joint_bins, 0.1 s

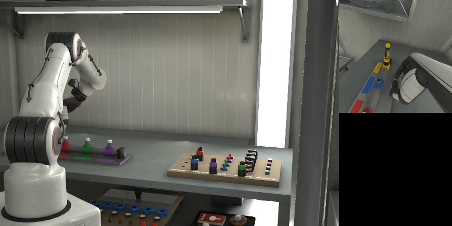R joints -42 47 67 16 93 -104, 394 533 46, -38 -16 -91, -38 92 0, 0, tips 24 51 155, 26 81 156, 9 63 94, -14 59 84, -30 58 76. Torso joints 459. Base. Camera -445 -993 472, 69 70 -19, 71 -70 1

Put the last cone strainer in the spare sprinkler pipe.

133 132 120 120 140 119 0 128 128 128 128 128 128 128 128 128 128 128 128 127 128 129 128 128 128 128
